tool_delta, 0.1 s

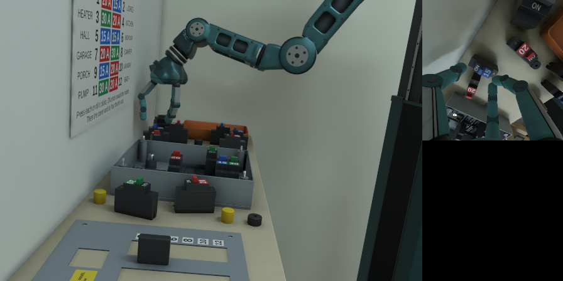R -103 210 1134, 0 100 -1, 99 0 11, 37, tips 0 -62 153, 8 4 153, -8 5 153. Base. Camera 300, 2 23 97, 100 -10 0

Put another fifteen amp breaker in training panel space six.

R500500513500500500500t500500500i500500500m500499500 B500500500
